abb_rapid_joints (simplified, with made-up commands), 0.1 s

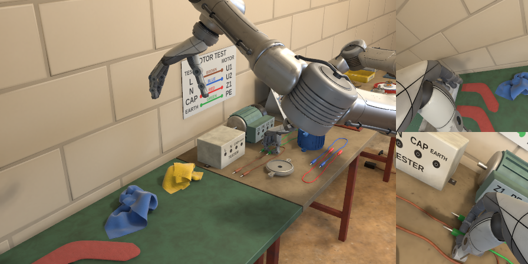R joints 70 61 -97 95 -142 42 -84, 639 -281 3, 3 12 -99, 98 -22 0, 0, tips 18 42 121, 19 62 123, 7 47 71, -11 45 62. L joints 93 89 -61 87 -100 91 -135, 611 453 512, 0 0 -100, -89 -46 0, 104, tips 9 10 133, 25 -112 135, 6 -113 135, -11 -113 131. Torso joints 815. Camera 64 1250 833, 48 -77 -41, -85 -52 -2
T_ROB_R: MoveAbsJ [69.9,61.0,-97.1,94.9,-142.0,42.2,-84.0], v10, fine, tool0;
T_ROB_R: g_MoveTo 0.0;
T_ROB_R: Set_thumb [18.3,41.8,121.2];
T_ROB_R: Set_index [19.3,61.8,122.6];
T_ROB_R: Set_middle [6.9,46.8,70.6];
T_ROB_R: Set_ring [-11.2,45.4,62.2];
T_ROB_L: MoveAbsJ [92.7,89.4,-60.5,87.2,-100.5,90.7,-135.3], v10, fine, tool0;
T_ROB_L: g_MoveTo 103.7;
T_ROB_L: Set_thumb [8.8,9.9,133.1];
T_ROB_L: Set_index [24.9,-112.5,134.8];
T_ROB_L: Set_middle [6.5,-112.6,135.3];
T_ROB_L: Set_ring [-11.4,-113.2,131.3];
Set_torso [814.8];

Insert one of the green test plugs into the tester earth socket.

T_ROB_R: MoveAbsJ [70.6,61.6,-97.2,95.7,-141.2,42.6,-84.5], v40, fine, tool0;
T_ROB_R: Set_thumb [22.0,73.0,103.5];
T_ROB_R: Set_index [26.2,30.9,100.6];
T_ROB_R: Set_middle [6.8,47.8,68.5];
T_ROB_R: Set_ring [-11.2,46.0,60.2];
